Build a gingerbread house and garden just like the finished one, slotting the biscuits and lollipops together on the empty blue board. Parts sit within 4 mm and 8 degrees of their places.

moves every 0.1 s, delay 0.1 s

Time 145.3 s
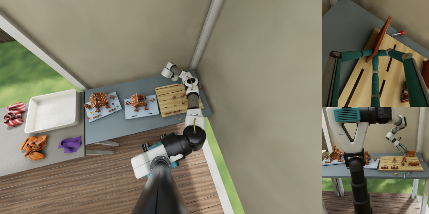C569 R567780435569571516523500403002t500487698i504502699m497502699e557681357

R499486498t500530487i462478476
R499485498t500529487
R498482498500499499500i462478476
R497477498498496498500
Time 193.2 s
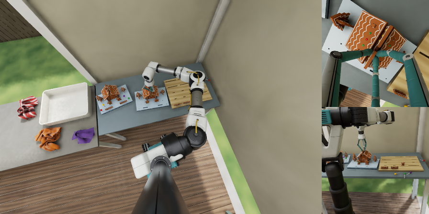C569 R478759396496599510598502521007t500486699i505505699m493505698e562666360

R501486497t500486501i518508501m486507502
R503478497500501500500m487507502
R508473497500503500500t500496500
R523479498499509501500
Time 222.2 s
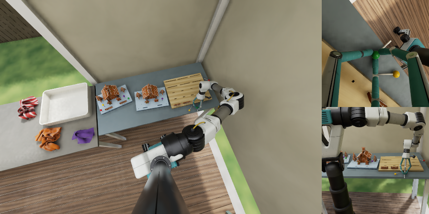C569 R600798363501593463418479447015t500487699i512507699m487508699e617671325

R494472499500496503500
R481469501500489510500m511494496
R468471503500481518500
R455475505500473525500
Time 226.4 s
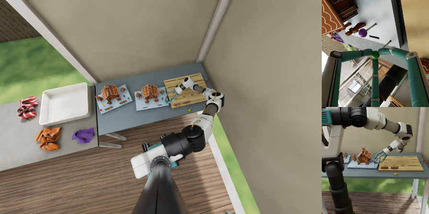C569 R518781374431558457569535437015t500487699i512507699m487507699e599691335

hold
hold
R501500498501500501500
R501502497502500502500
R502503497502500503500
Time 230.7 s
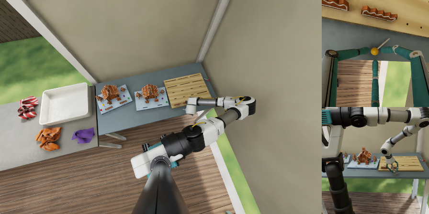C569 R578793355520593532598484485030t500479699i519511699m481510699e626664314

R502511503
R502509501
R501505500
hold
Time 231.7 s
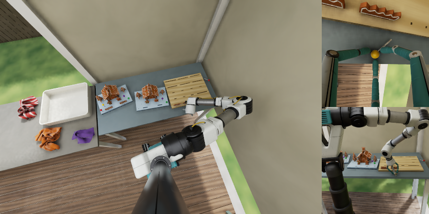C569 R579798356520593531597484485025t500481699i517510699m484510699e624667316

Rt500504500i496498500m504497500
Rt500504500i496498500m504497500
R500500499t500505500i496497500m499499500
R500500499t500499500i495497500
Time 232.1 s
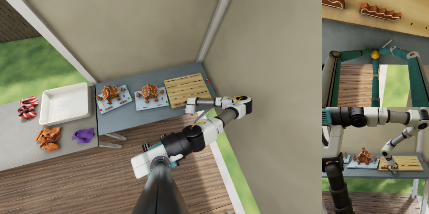C569 R579798356520593531597484485018t500485700i514508700m487508700e624667316

hold
Ri494496500
R499500498i494496499
R499495498i498498499
R499489498t500506498i492495496m507496498
R499480499t500508497i489494495m510495496
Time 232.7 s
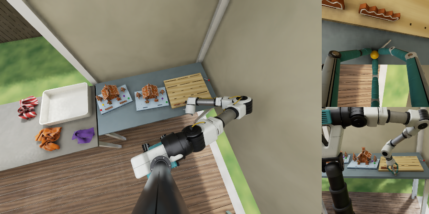C569 R579798356521593532597484485019t500483700i512507700m485508700e625667316

R496472499500498499500t500509497i489494496m511494496
R488463500500493496500i488493496m512494496
R477458501499486493500t500509498m512493496
R461461502499476488500i488493495
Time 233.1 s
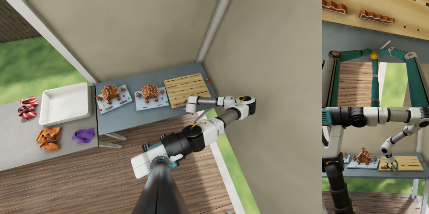C569 R578790356521592532598482487015t500485699i510506699m486508699e626663314

R449470503498468483500e481519527
R440480504498463480500e469531539
R438486505498461479500e461534543
R437489505498460478500e455534544
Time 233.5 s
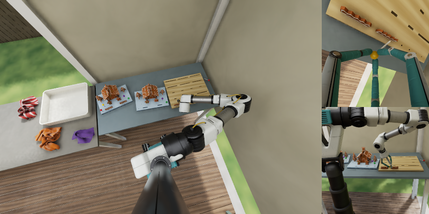C569 R563779358524589537592467519015t500485699i510506699m486507699e621668321

R438489504497461478500e449531543
R437489504496462476500
R437489505496463475500
R437490505496463474500
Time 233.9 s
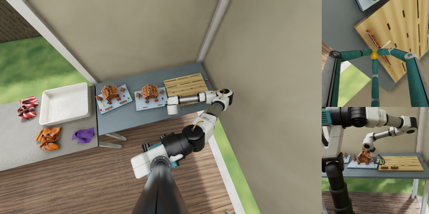C569 R543775361527584546563448558015t500485699i510506699m486507699e604679337

R437490504496464473500e425510540
R437490503495464473500e415493542
R437490504495465472500e405476542
R437490505494466471500e397464536
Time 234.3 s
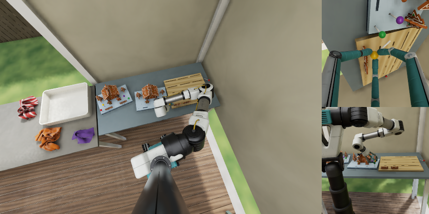C569 R519771363531577556508440579015t500485699i510506699m486507699e570682355

R438489505494467469500e391457526
R438489505494468468500e395459514
R438489505494469468500e406469502
R438490505493470468500
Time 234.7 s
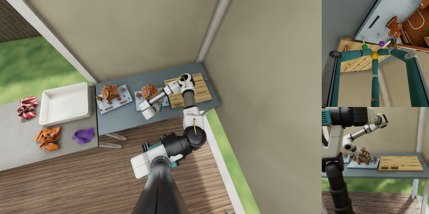C569 R502768366534570563463449577015t500485699i510506699m486507699e542672361

R439490505492470468500t500509497i487493495m513492495
R439490505492471467500t500511496i486492494m515491494
R438490505492472465500t500512495i484491493m517490493
R437491504492473464500t500513496i483490493
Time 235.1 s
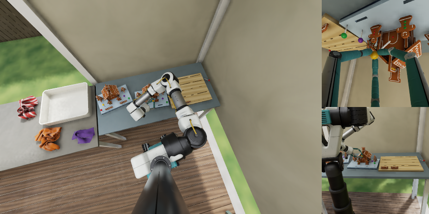C569 R482764369536563569423477560015t500486699i509506699m486507699e515666358

R438494504492474464500t500512496
R442507504492476467500e445512466
R449523503493478471500e457526467
R465537502495484479500e471538471
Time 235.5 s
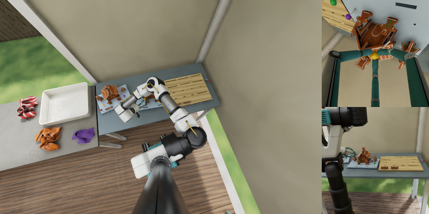C569 R462762372539554575408518534014t500486699i509506699m486507699e493665348

R480542501497490488500e482539477
R493537500499496495500e492532484
R498527499
R500514499t500508498i489493495m512493495
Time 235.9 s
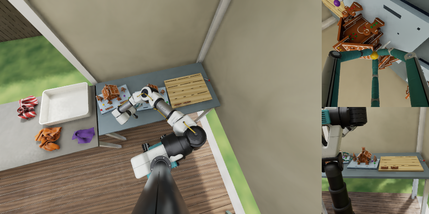C569 R453776373538550578410538520014t500486699i509506699m486507699e485679338

R500506498
hold
Ri488494495
R500499499
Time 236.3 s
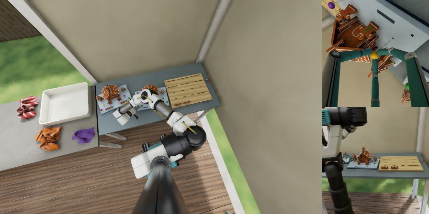C569 R453779373538550578409537520015t500485699i510505699m487507699e485680338

hold
hold
R500499498499500499500
R500500498498500499500
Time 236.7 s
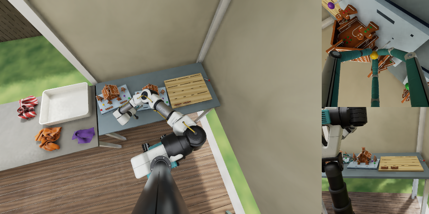C569 R453779373538550578409537520015t500485699i509506699m486507699e485680338

R500501497497500499500
R500501497497500500500
R500501498
R499501498
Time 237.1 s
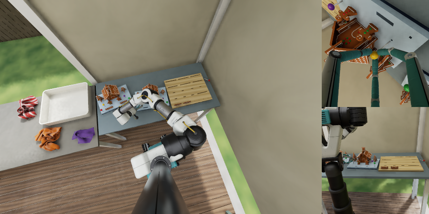C569 R453780372538552576410539519015t500485699i509506699m486507699e486680338

R499502499
hold
R500502499
hold
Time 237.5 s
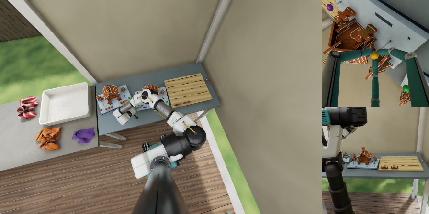C569 R452781372538553576410538519015t500485699i509506699m486507699e486680338

R500502498
hold
R499501499
hold
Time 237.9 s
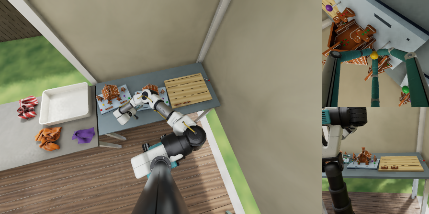C569 R452782372538553576410538519015t500485699i509506699m486507699e485681338

hold
R500499498
hold
hold
R500500500498500499500
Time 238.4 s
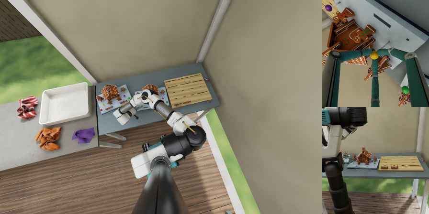C569 R452782372538553576410538519015t500485699i509506699m486507699e485681338

R500501501497500499500
R500502501496500499500
R500503500
R500504500498500500500
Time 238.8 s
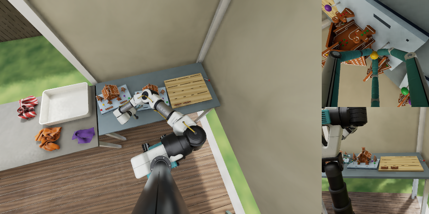C569 R452783372538555575410540517015t500485699i509506699m486507699e486681338

R500505499
R500504499
hold
hold
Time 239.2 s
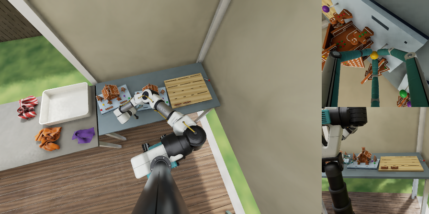C569 R453785372538556573410540517015t500485699i509506699m486507699e486682338

hold
R499499498t500504499i495497498m506497498
Rt500501500i500500501m500500501
R499498498t500499500i501500500m499500500
Rt500498500i501501500m499501500
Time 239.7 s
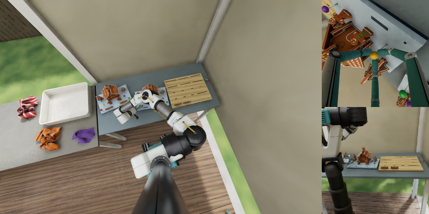C569 R452785372538556574410540517016t500485699i510506700m485508699e486682338

Rt500498499i502501499m499501499
R499498498t500497500i502501500m498501500
R497495494i504502500m497502500
R495492490i506503500m499501500
